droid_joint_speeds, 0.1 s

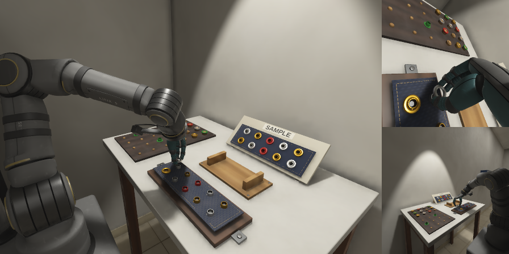R joints -93 32 -125 128 66 74 -96, 384 -3 43, 1 0 -100, 77 64 1, 19, tips 13 23 104, 18 55 105, 4 55 105. Torso joints 380. Base. Camera 106 -458 359, 54 75 -38, 81 -58 0

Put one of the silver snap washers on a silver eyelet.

[0.00, 0.00, 0.00, 0.00, 0.00, 0.00, 0.00, 0.95, 0.000, 0.000, 0.000, 0.000, 0.000, 0.000, 0.000, 0.000, 0.000, 0.000, 0.000, 0.000, 0.00]
